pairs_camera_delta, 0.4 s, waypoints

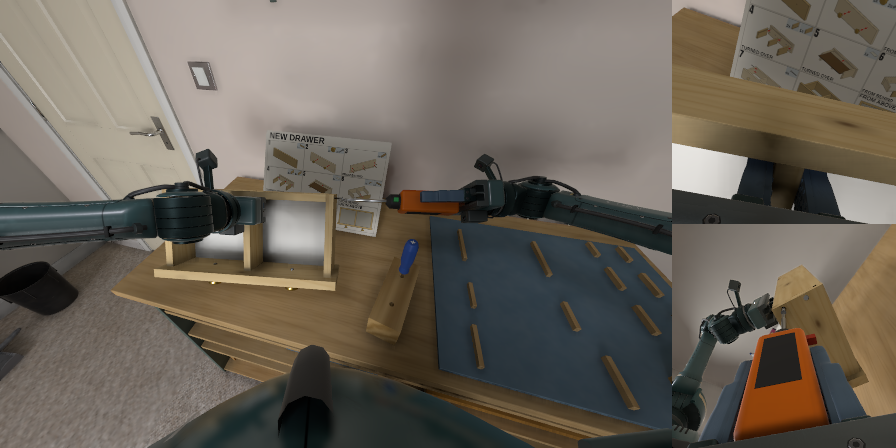R 172 -48 453, -100 0 6, 6 11 99, 42. L -181 -41 508, 9 -14 99, 100 6 -8, 14. Base. Head -5 42. Camera 551, 0 -74 -67

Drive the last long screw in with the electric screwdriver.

R: position x=-8 y=-1 z=-2 rotation rx=-0.1 ry=-0.3 rz=-0.3 grip=-10 | L: position x=+4 y=+0 z=-4 rotation rx=-0.5 ry=+0.2 rz=+0.2 grip=-14 | head pan=-0.1 tilt=+0.0
